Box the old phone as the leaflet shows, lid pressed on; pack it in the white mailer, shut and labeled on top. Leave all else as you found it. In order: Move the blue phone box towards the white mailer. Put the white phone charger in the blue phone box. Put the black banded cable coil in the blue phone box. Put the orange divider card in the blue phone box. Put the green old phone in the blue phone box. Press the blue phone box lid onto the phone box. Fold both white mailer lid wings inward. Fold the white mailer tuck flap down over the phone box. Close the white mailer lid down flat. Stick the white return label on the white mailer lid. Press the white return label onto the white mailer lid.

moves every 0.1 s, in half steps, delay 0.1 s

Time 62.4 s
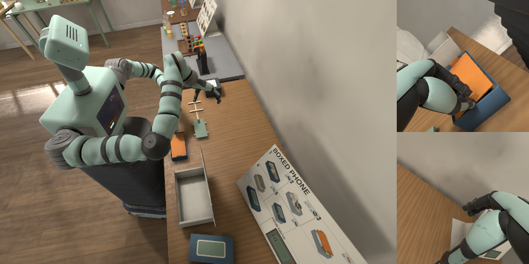C552 R500634394500600500599500490081t513490603i518589604m503590605e459615327 L451714415492598481486518597000t513467605i518455606m504456606e414669506

Lm500504498
Lt501496499i500503499m500502499
L498500498t500501500i500499500m500499500
hold
Lt500502500i500498500m500498500
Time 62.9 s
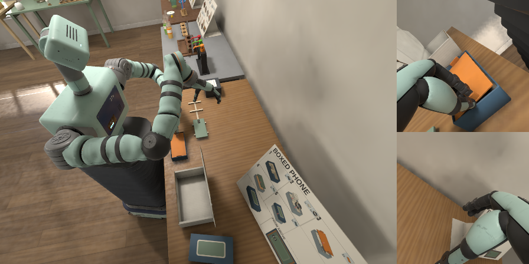C552 R500634394500600500599500490081t513490603i518589604m503590605e459615327 L451714415492598481486518597001t513467605i518454606m504454606e414669506

Lt500503500i500498500m500498500
Lt500505500i500497499m500497499
Lt500509500i500493499m500494499
Lt500510500i500495499
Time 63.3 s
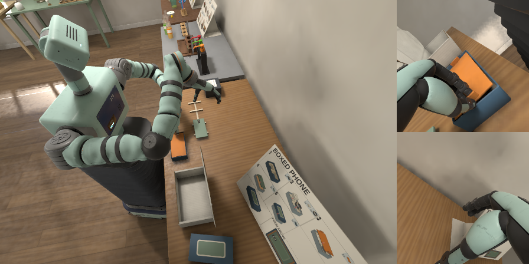C552 R500634394500600500599500490081t513490603i518589604m503590605e459615327 L451714415492598481486518597005t513469604i518451605m504451605e414669506

Lt499510500m500497500
Lt500502500
Lt500498500
hold
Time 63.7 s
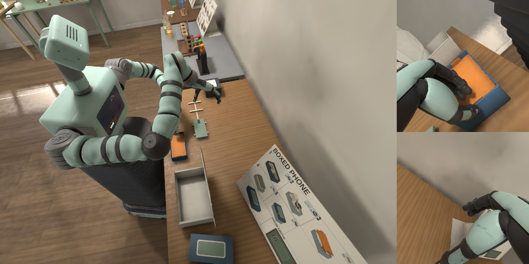C552 R500634394500600500599500490081t513490603i518589604m503590605e459615327 L451714415492598481486518597016t513476604i518447605m504448605e414669506

hold
hold
L498480496
L498452496
L498438498
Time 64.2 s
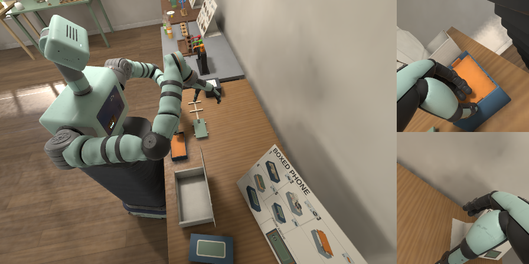C552 R500634394500600500599500490081t513490603i518589604m503590605e459615327 L451711415492598481486518597014t513474604i518447605m504448605e415667507

L498442498
L498462498
L498484500
L498494498
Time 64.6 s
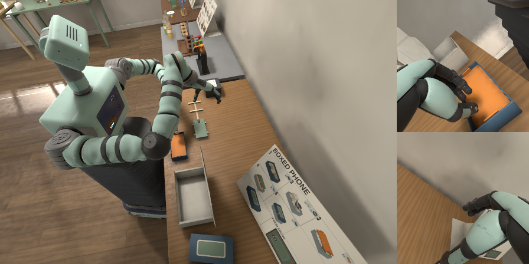C552 R500634394500600500599500490081t513490603i518589604m503590605e459615327 L451702415493598481486518597014t513474604i518447605m504448605e418663509

hold
hold
hold
L512498506502480502500t500504500i500496500m499496500
L528502511506458502500t500509500i500491500m499490500
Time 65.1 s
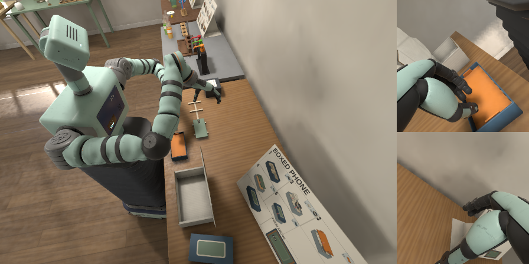C552 R500634394500600500599500490081t513490603i518589604m503590605e459615327 L453702415493598481480517596015t513474604i518447605m504447605e417663509

L540504515508444502500t500515500i500486500m500485500e478522494
L546504517508434504500t500518500i500483500m500482500e476536484
L548504519510430504500t500519500i500482500m500482500e482542476
L548504517510430502500t500519500i500481500m500482500e489546468
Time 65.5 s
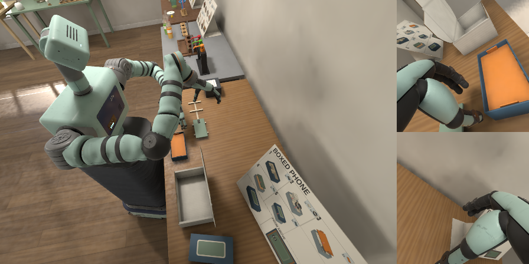C552 R500634394500600500599500490081t513490603i518589604m503590605e459615327 L463703419497599485438510578051t513492605i518429605m503428605e413669507

L550504517510428502500t500517499m500483500e497552458
L550504519510428504500i499492500e505554448
L550504519510430504500i500495499
L550504517512430502500
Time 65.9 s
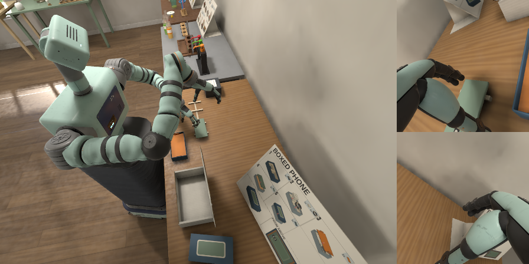C552 R500634394500600500599500490081t513490603i518589604m503590605e459615327 L476705424500600493405502530081t513509604i518414605m503412605e414680497

L548504517512432502500
L544502515510436502500
L534500511508450502500
L522500508506466502500i500496499
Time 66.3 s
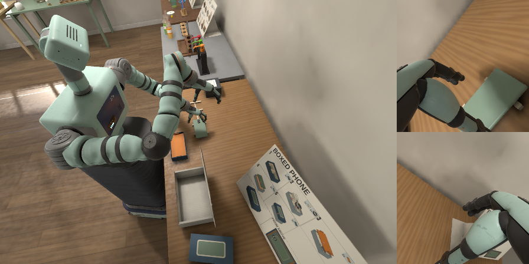C552 R500634393500600500599500490081t513490603i518589604m503590605e460615327 L484706428500600498400500491081t513509604i518416606m503412605e418689482

L510498502504484500500
L502498500
hold
hold
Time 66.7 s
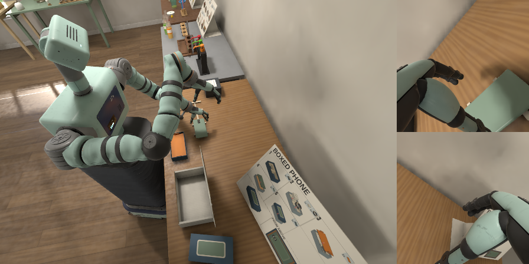C552 R500634394500600500599500490081t513490603i518589604m503590605e459615327 L486707428500600500401500484081t513509604i518412605m503412605e419690478

L498522498
L500546498
L498552498
L498548498
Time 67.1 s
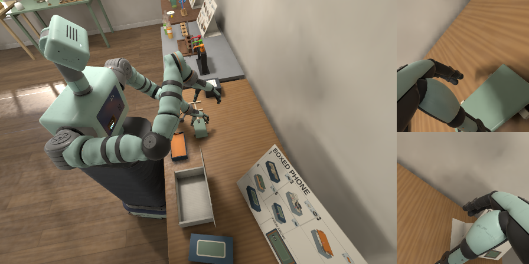C552 R500634393500600500599500490081t513490603i518589604m503590605e459615327 L486715428500600500401500484081t513509604i518412605m503412605e417690480

L498542498e498494510
L498534498
L498518500
hold
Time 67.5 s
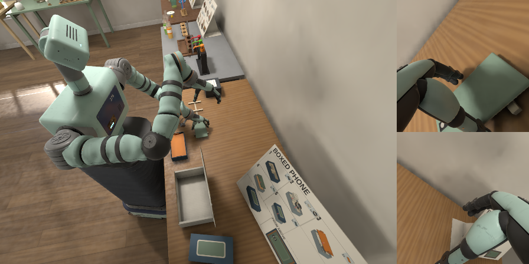C552 R500634394500600500599500490081t513490603i518589604m503590605e459615327 L486723428500600500401500484081t513509604i518412605m503412605e416689482

hold
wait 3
L498496496
hold
hold
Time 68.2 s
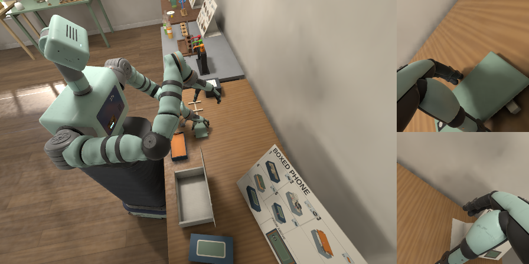C552 R500634394500600500599500490081t513490603i518589604m503590605e459615327 L486723428500600500401500484081t513509604i518412605m503412605e416689482

hold
Lt500497501i500505501m500504500
hold
Lt500497501i500505501m500505500
Lt500495500i500504500m500505500
Li500504500m500505500
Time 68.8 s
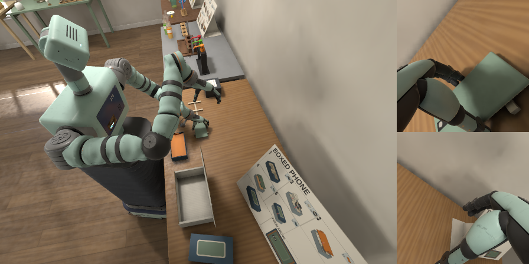C552 R500634394500600500599500490081t513490603i518589604m503590605e459615327 L486723428500600500401500484075t513505605i518418606m503417605e416689482

Lt500496500m500505500
Lt500496500i500498500m500505500
Lt500501500m500505500
Lt500496501i500502500m500501500
Lt500490501i500507500m500502500
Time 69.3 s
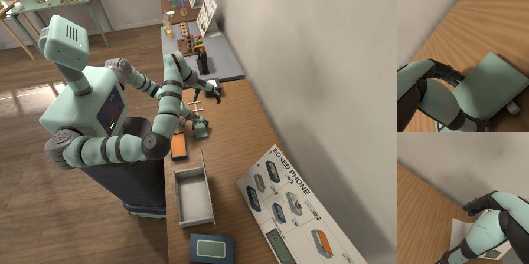C552 R500634394500600500599500490081t513490603i518589604m503590605e459615327 L486723428500600500401500484071t513504604i518418606m503421605e416689482

Lt500483501i500510501m500503500
Lm500504500
L498480498i499509501m500506500
L498452498
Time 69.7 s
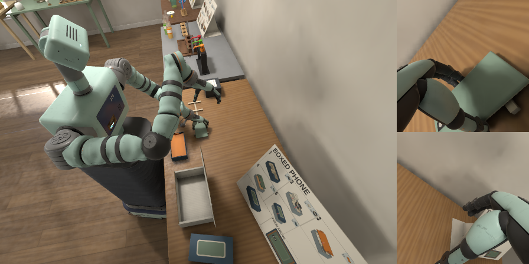C552 R500634394500600500599500490081t513490603i518589604m503590605e459615327 L486721428500600500401500484067t513500605i518420606m503420605e416689482

L492434482
L479432450e515520446
L467446423e513528422
L460464409e504530406
